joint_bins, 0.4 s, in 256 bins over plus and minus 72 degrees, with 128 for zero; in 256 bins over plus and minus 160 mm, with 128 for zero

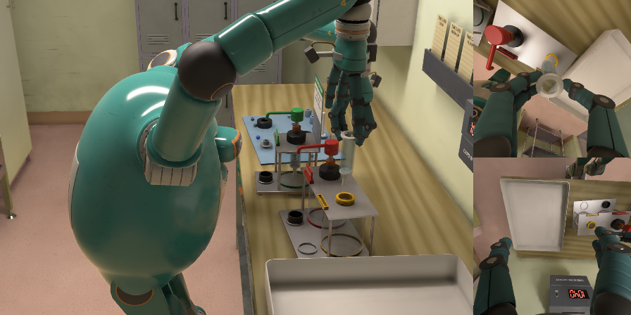R joints 4 139 33 86 139 -107 -67, 342 -352 450, 0 0 -100, 0 100 0, 126, tips 0 -75 146, 12 74 147, -12 74 147. L joints 132 14 -82 56 -60 95 11, 428 -147 312, 1 -1 -100, 51 -86 1, 29, tips 0 24 145, 12 -22 146, -12 -23 146. Torso joints 472. Base. Camera 1 -1374 868, 12 89 -43, 99 -13 0

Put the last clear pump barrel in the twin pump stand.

128 128 128 128 128 128 128 255 128 128 128 128 128 128 128 128 128 128 128 128 128 128 127 127 29 128 128 128 128 128 128 128 128 128 128 128 128 128
